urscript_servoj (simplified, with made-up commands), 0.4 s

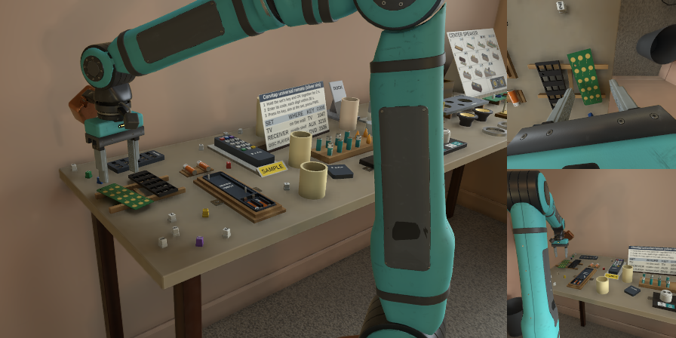R joints -46 4 108 0 68 14, 486 445 77, 0 0 -100, -53 85 1, 65. Camera -440 479 470, 86 -31 -39, -33 -94 3
servoj([-0.8060, 0.0721, 1.8877, 0.0055, 1.1790, 0.2414])
rq_move(104)

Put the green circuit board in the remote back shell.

servoj([-0.8034, 0.0775, 1.9054, 0.0040, 1.1523, 0.2382])
